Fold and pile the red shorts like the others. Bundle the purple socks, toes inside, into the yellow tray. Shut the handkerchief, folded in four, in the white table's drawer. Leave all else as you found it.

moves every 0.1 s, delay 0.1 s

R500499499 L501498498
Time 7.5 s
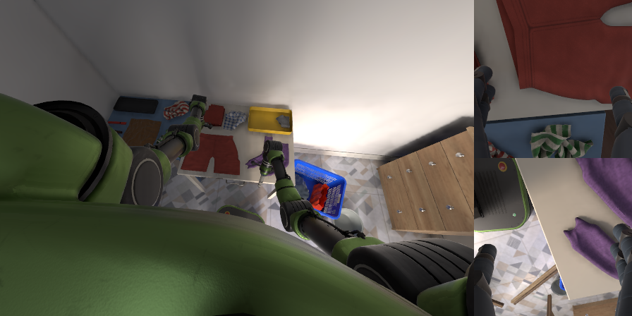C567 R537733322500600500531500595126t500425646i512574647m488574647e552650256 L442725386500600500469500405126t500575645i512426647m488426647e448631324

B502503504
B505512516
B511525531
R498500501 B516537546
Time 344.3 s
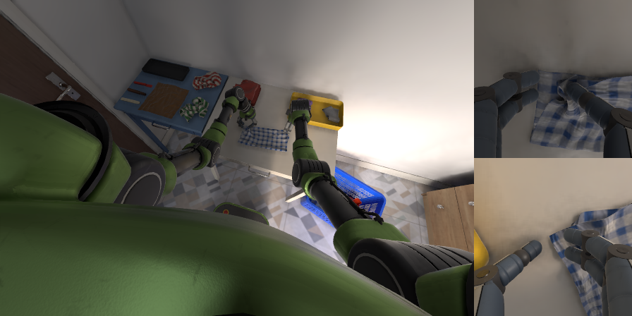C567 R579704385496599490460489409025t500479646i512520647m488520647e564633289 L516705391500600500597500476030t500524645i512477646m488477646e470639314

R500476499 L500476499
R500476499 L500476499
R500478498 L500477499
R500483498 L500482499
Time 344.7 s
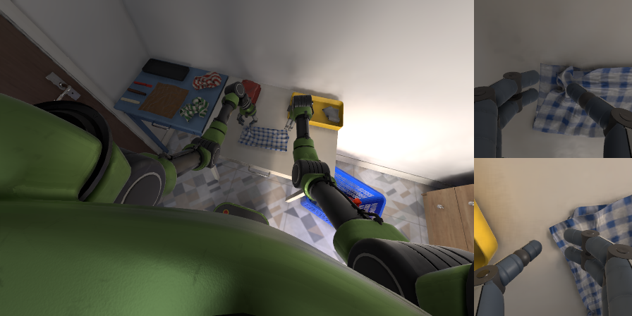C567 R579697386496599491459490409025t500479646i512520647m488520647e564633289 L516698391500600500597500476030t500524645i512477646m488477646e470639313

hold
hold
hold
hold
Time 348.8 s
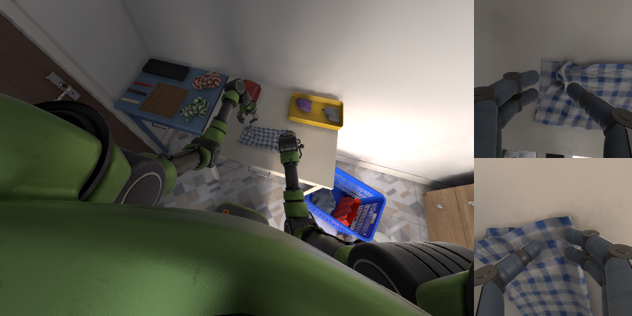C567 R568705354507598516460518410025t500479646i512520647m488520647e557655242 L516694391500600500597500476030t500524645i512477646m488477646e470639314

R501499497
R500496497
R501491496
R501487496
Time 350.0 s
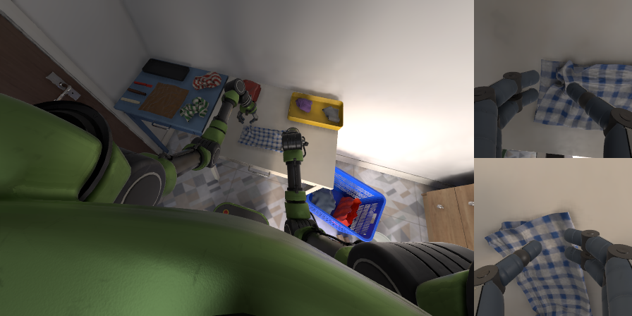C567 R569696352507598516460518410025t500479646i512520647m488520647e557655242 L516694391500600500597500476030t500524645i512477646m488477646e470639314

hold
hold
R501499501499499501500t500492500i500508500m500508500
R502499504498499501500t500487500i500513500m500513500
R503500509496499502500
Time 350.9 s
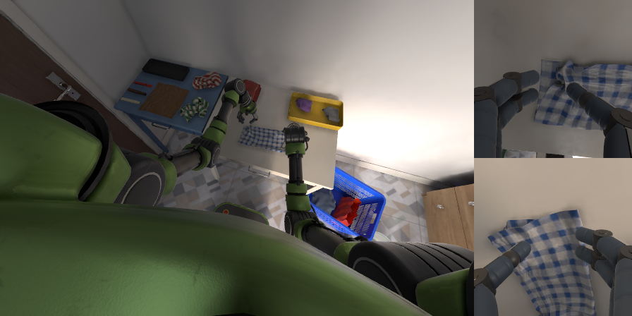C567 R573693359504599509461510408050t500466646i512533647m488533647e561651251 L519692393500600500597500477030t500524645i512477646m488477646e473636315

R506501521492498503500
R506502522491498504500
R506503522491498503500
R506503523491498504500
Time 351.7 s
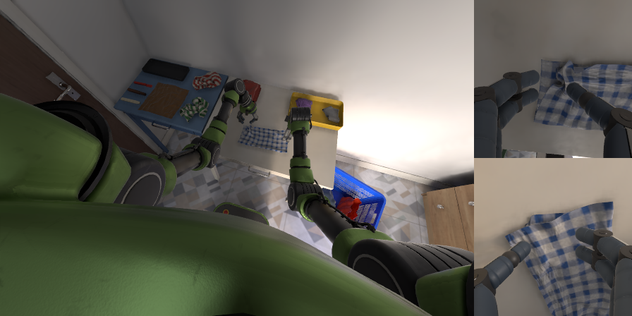C567 R574698370497600491464491407050t500466646i512533647m488533647e561645272 L516694391500600500597500476030t500524645i512477646m488477646e470639313

R503520518
R501522511
R501518506
R500512501
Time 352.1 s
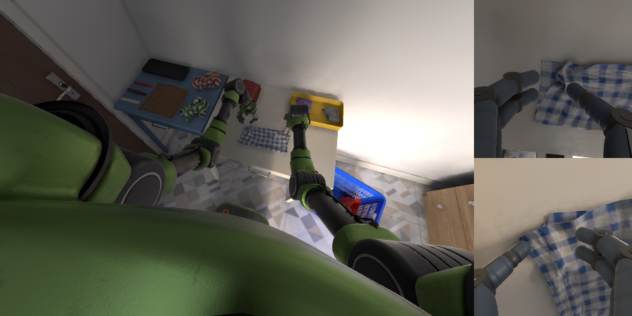C567 R575704376496599488465487407050t500466646i512533647m488533647e562640280 L516694391500600500597500476030t500524645i512477646m488477646e470639313

hold
hold
hold
R500501497
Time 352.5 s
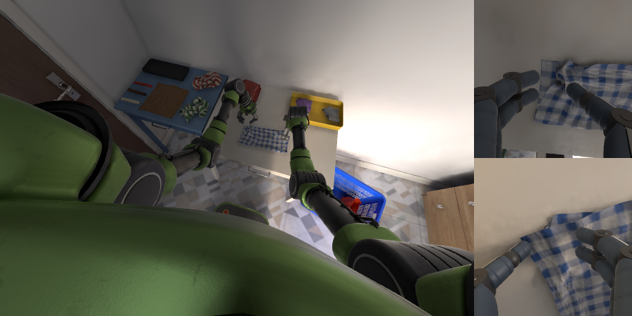C567 R575706377496599488464488407050t500466645i512533647m488533647e562640281 L516694391500600500597500476030t500524645i512477646m488477646e470639313

R501501496499500501500
R501501494
R502501492
R502501490
R503501489
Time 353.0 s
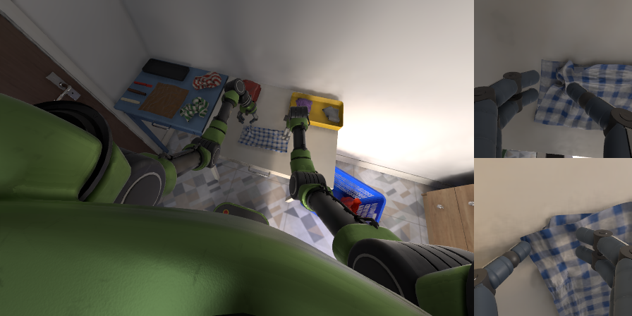C567 R575706376496599488465487407050t500466645i512533647m488533647e563640280 L516694391500600500597500476030t500524645i512477646m488477646e470639313

R503501489
R503501489
R502500490
R502500490
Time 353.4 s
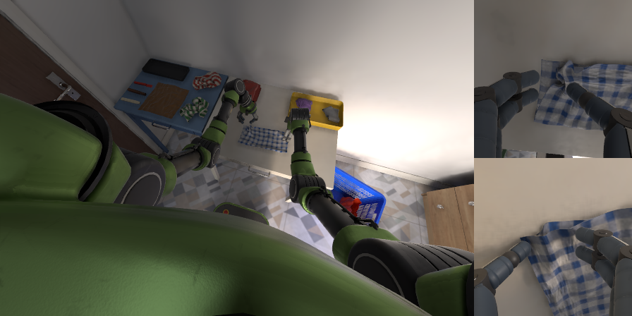C567 R576706373495599488465487407050t500466645i512533647m488533647e563642278 L516694391500600500597500476030t500524645i512477646m488477646e470639313

R503500489
R503500490
R503500491
R502500493
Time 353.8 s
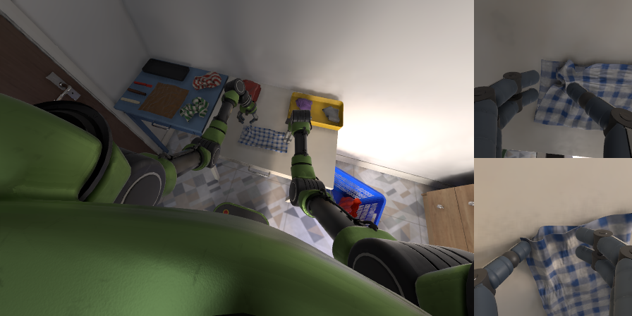C567 R577706371495599488465487407050t500466645i512533647m488533647e563643275 L516694391500600500597500476030t500524645i512477646m488477646e470639313

hold
hold
hold
hold
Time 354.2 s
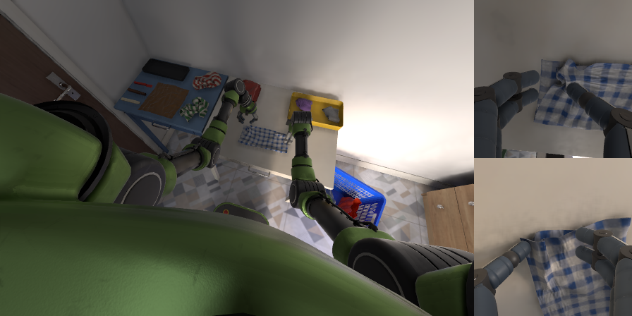C567 R577706369495599488465487407050t500466645i512533647m488533647e563644274 L516694391500600500597500476030t500524645i512477646m488477646e470639313

R500501498500500500500 L501499498501501500500t500496500i500504500m500505500
L503499497501502501500
R500501498501500500500 L505500495501503501500t500495500i500504500m500505500
L507501494500504501500t500498500i500501500m500502500
R500501498501500499500 L507502494500505501500t500491497i500507498m500507498
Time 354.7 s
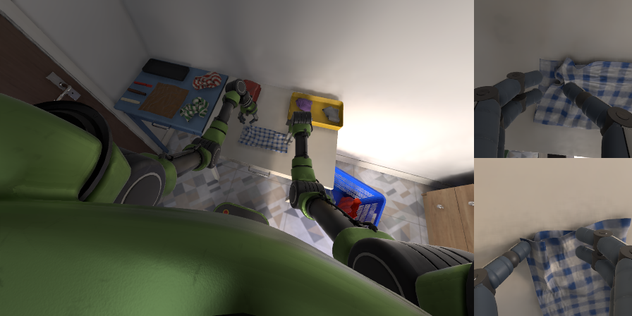C567 R577706369495599488465487407050t500466645i512533647m488533647e563644273 L517694390500600501597500475023t500520645i512480646m488481647e470639313

R500501499501500499500 L508504493500506501500t500498500i500501500m500502500
R499501499501500499500 L507505493501506501500t500493498i500505499m500506499
L507506493501506501500t500504501i500499501m500498501
R499501498501500500500 L506508494500506502500
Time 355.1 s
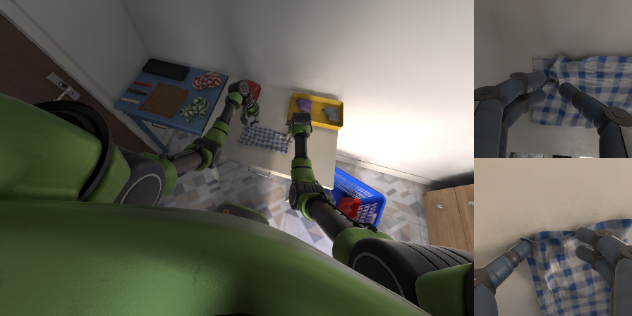C567 R577706369497599490465489407050t500466645i512533647m488533647e563645272 L520696389499600501595502468012t500514644i512484645m488486646e472639313

R500501498502500500500 L506508495500507502500t500504502
L504509496500507502500t500502501
R500501498 L503510496501506501500m500499500
R499501498501500499500 L502512497501505501500
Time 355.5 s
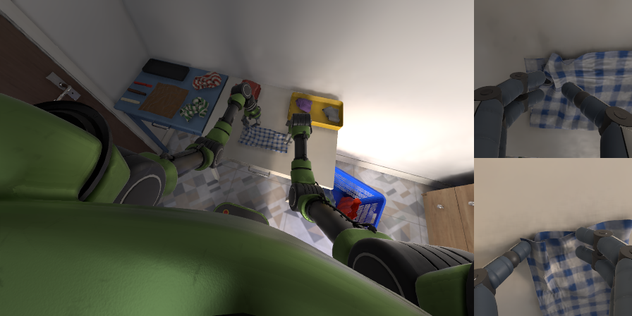C567 R577707369497600492465491407050t500466645i512533647m488533647e562645271 L521699387497600501592504461018t500519645i512483646m488483646e473638313

R499501498501500499500 L501513498
L500515499500502500500
R500501499501500500500 L500516500
R500501499501500500500 L500515500
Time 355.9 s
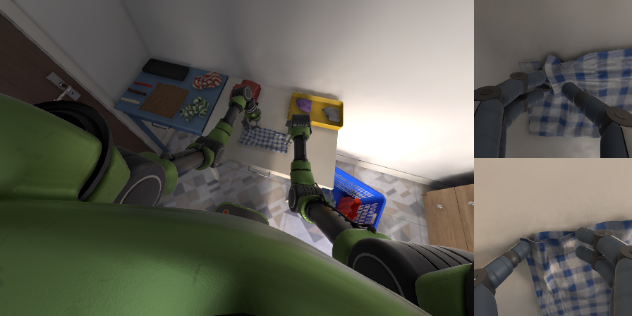C567 R577707369498600493464493407050t500466645i512533647m488533647e562646270 L522703387496600502591504458019t500519645i512483646m488483646e474638314

L500512499
L500507499
hold
R500501499500500500500
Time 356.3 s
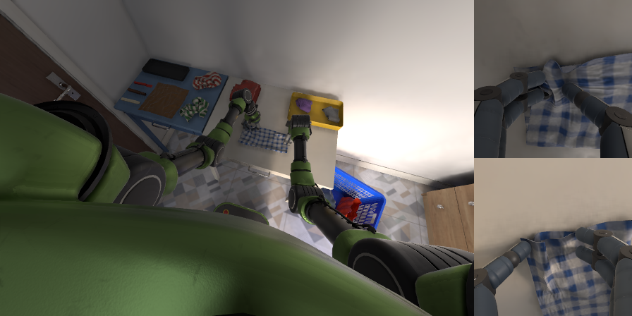C567 R577707369498600494464494407050t500466645i512533647m488533647e562646270 L522707387496600502591504458019t500519645i512483646m488483646e474638314

hold
Rt500499501
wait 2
R499501497t500489500i500508500m500508500 L499500500t500509500i500491500m500491500
R499501496500500500500t500478499i500516500m500517500 L497499500t500514500i500485500m500486500
R498501495t500467498i500523500m500524500 L496499501t500514500
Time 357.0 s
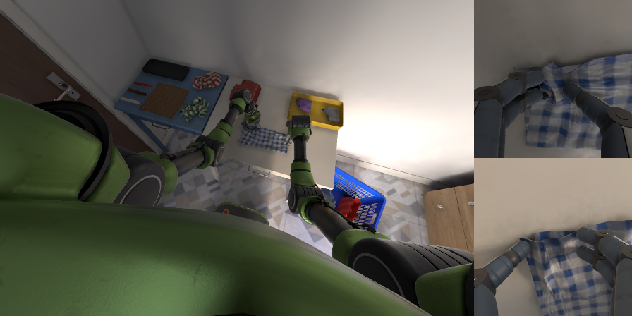C567 R580704371498600495465494407057t500463646i512537647m488536647e565644272 L524705389496600502591504459026t500522645i512479646m488479647e477635316

R498501495t500463496i500524500m500524500 L496499501t500511500
R498501495500500500500t500470494 L496499501t500507500
R498500495t500481494 L496499501
R498499495t500495498 L496499501
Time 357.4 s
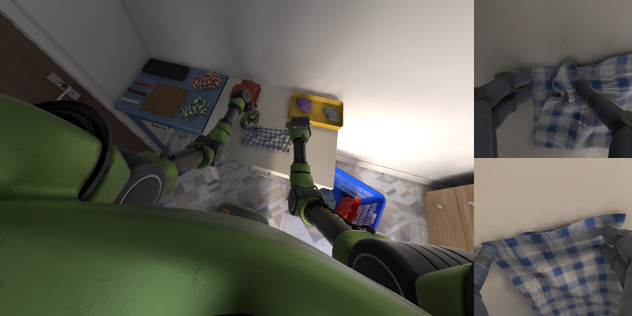C567 R577707368498600495464495407123t500422642i512562647m488562647e562647268 L520707388496600502591504458049t500535645i512468646m488469647e474637315

R498498495501500500500t500511505i500498500m500498500 L496499501t500499500
R498499494t500521508i500493501m500493501 L495499501
R498499494t500511505i500499500m500500499 L495499501t500497500
R498500495t500512503i500496501m500496501 Lt500497500
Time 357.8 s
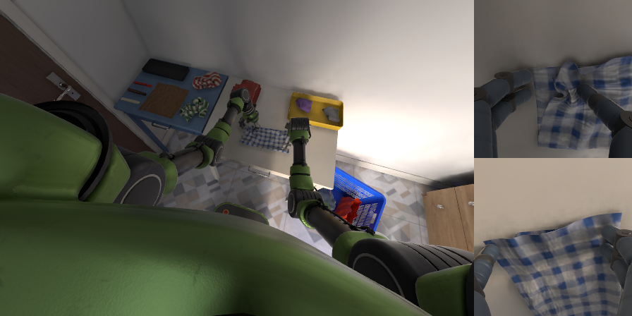C567 R576707366498600496464495407111t500432646i512559647m488559647e561648266 L519707388496600502591504458050t500535645i512468646m488469647e473637315

R498500495500500499500t500514502i500492501m500492501
R498500495t500512502i500493501m500493501
R498501494t500506501i500496500m500496500
R498501494500500500500t500502499
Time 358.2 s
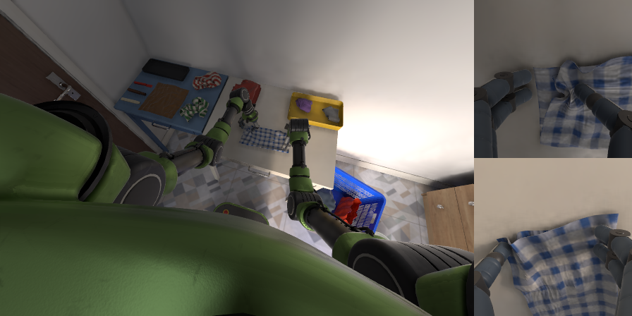C567 R576707365499600497464497407094t500443648i512553648m488554648e561648264 L518707388496600502591504458048t500533645i512468646m488469647e473637315

R498501494t500499499i500501499m500501499
R498501494t500499499i500502499m500502499
R498500495i500501499m500501499
R498500495i500501499
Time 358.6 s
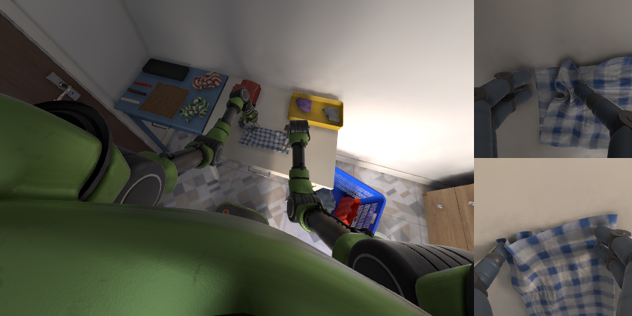C567 R575707364499600497464497407096t500441646i512554647m488554647e561649263 L518707388496600502591504458047t500533645i512468646m488469647e473637315

R498500495t500500499m500501500
R498500495
R499500495
R499499496m500499500
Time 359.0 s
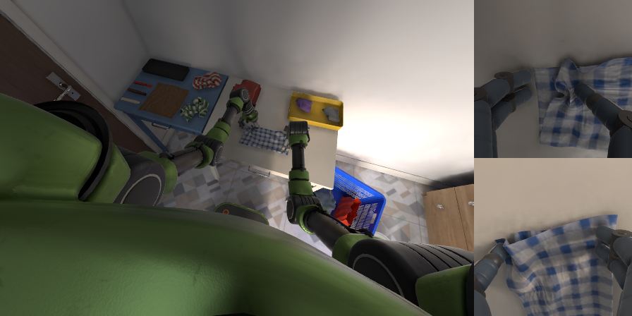C567 R575707362499600497464497407097t500441646i512554647m488555647e560650261 L518707388496600502591504458047t500533645i512468646m488469647e473637315

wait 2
Ri500499500
R500500499
hold
Rt500501500
hold
R500497499 L500498499t500495500i500505500m500505500
R500493499 L500496499
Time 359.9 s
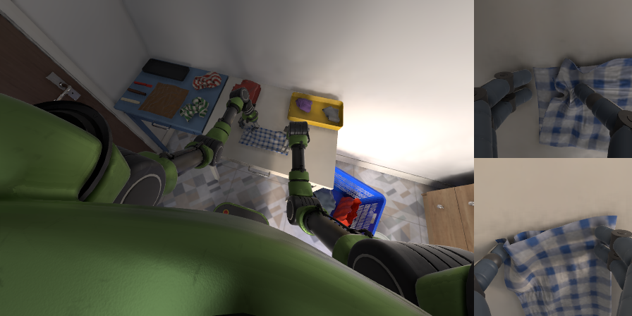C567 R574707362499600497464496407096t500441645i512554647m488554647e560650261 L518707388496600502591504458047t500533645i512468646m488469647e473637315

R500487499m500499500 L500492499t500495500m500505500
R500482499501500500500 L500488499t500495500i500504500m500505500
R500478500501501500500t500494500i500510500m500509500 L500484499t500495500i500504500
R502478501501502500500t500493500m500510500 L499483499t500496499i500502500
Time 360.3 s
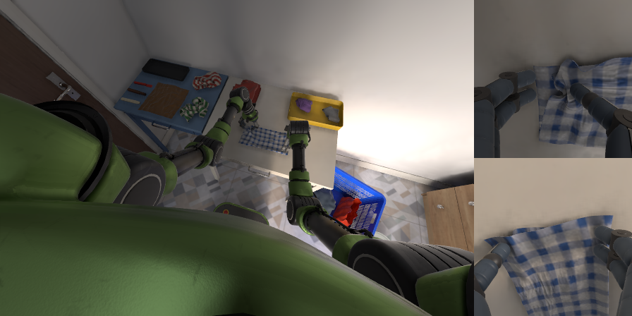C567 R575704362499600497464497407095t500442645i512554647m488554647e560650260 L519705388496600502591504458036t500527645i512473646m488474647e473638315

R504478504501503500500 L499482500t500490497i500508498m500508498
R507480506501503499500 L499483501t500498500i500501500m500502500
R509481508501503499500 L499483503t500494499i500505499m500505499
R511483510501503499500 L498483505t500505502i500498501m500497501
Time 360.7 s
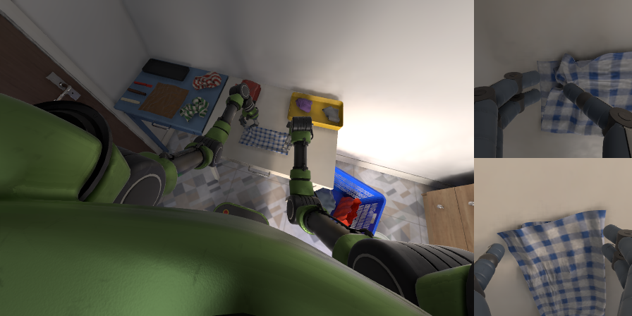C567 R576698363499600498462498408112t500435645i512563647m488563647e561650262 L518700389496600502591504458023t500520644i512479645m488480646e472638314

R514485513501504500500 L498483506t500504501
R516487514501504500500 L497484508
R516490514501503500500 L497486507
R514492512501502499500 L497488506
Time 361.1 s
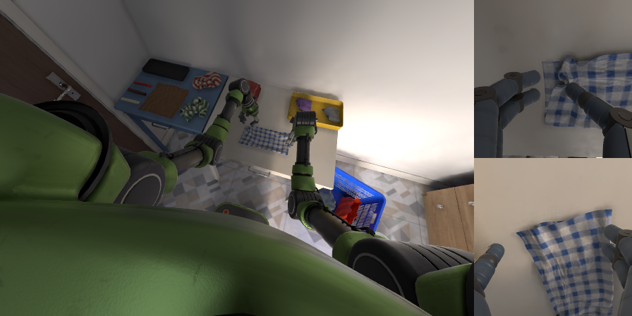C567 R580693367499600499458499409112t500435645i512563647m488564647e562648266 L518695391496600502591504458028t500523645i512477646m488478646e473637316

R510496509 L498491504
R506497505501501499500
hold
hold
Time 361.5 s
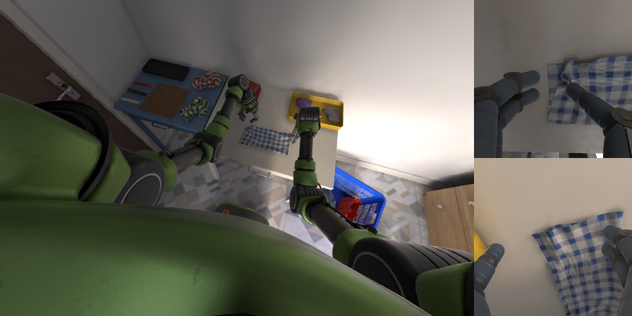C567 R583691370500600500457500410112t500435645i512563647m488564647e563646269 L517692392496600502591504458029t500524645i512477646m488478647e473636317

hold
R499499496500502500500t500505500i500496500m500497500
R499500494499503500500t500512500i500488500m500489500
R499500491499505500500t500512500
R499499489498506500500t500512500i500489500m500489500
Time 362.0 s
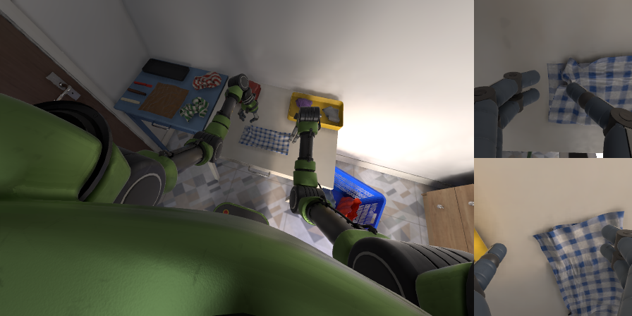C567 R583691370500600500455500411103t500440645i512559647m488560647e563646269 L517692393496600502591504458029t500524645i512477646m488478647e473636318

R499499487498508500500t500512500i500488500m500489500
R498499486498509500500t500512500i500488500m500489500
R498499484498511500500t500512500i500488500m500489500
R498499483499512499500t500512500i500488500m500489500
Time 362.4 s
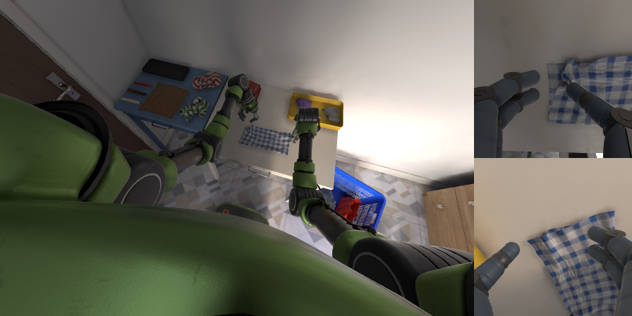C567 R583691366500600498448498414074t500455645i512544647m488546647e562647267 L517692393496600502591504458029t500524645i512477646m488478647e473636318

R497498480499514499500t500512500i500488500m500488500
R497498479499515499500t500512500i500488500m500488500
R496497478499517500500t500505500i500495500m500489500
R496498477499518500500t500505500i500495500m500494500
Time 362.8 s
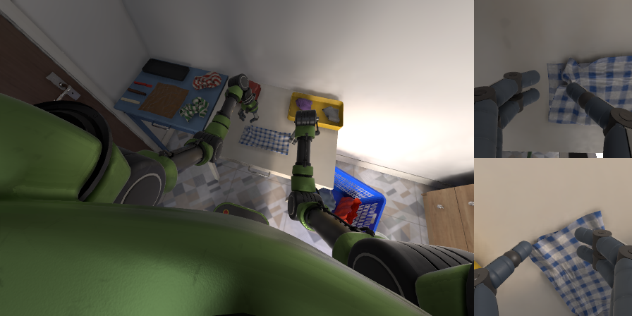C567 R582691361500600497437498423046t500469646i512531647m488533647e561649264 L517692393496600502591504458029t500524645i512477646m488478647e473636318

R495497476500520499500m500498499
R495496476501521499500t500509498i500493498m500495498
R494496475503523499500t500503499i500498499m500496499
R494496475504524499500t500499500i500499500m500499500
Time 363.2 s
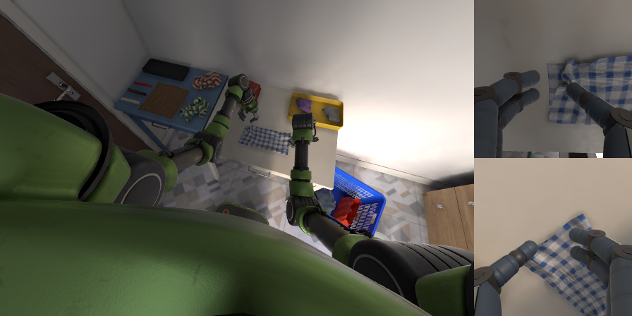C567 R581690353500600496422498438034t500475645i512525646m488526646e560650259 L517692393496600502591504458029t500524645i512477646m488478647e473635318

R493496475505524499500i500502501
R493496477505524499500i500501501
R493496478506524499500
R493495480508524499500
